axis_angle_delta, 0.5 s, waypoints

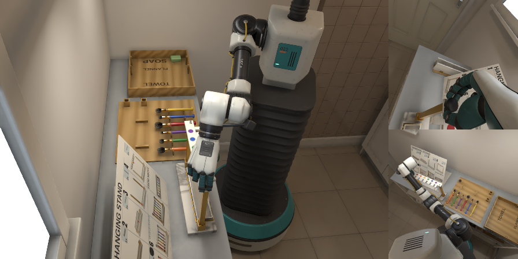R 674 -174 259, -1 1 -100, 100 2 -1, 22, tips 14 28 125, 24 64 126, 7 65 126, -10 40 66, -21 39 59. Base. Camera 1276 -101 1016, -72 -15 -68, -25 97 6

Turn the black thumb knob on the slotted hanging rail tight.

position: 0.0 0.0 0.0; rotation: -0.01 0.01 -1.00 58.6; gripper: 0.5; thumb: 0.2 1.5 -0.5; index: -0.1 -0.7 -0.2; middle: -0.1 -0.9 -0.4; ring: 0.0 0.0 -0.5; little: 0.1 0.0 -0.5
base: 0.0 0.0 0.0
